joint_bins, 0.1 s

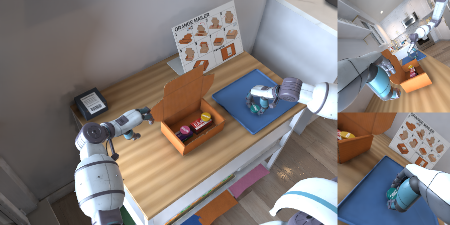R joints 20 54 -21 119 28 -64 40, 586 -341 825, 1 0 -100, 100 -1 1, 38, tips 22 24 153, 30 83 154, 6 80 155. L joints 57 50 -36 87 120 -68 -71, 705 233 1004, 8 -49 -87, -12 86 -50, 55, tips 21 -21 153, 30 -95 155, 6 -96 154. Torso joints 518. Base. Camera 102 578 1996, 48 -38 -79, -61 -80 1

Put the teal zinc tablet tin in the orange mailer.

130 130 130 132 131 123 129 49 128 128 128 128 128 128 128 128 128 128 128 128 128 128 128 128 118 128 128 128 128 128 128 128 128 128 128 128 128 128
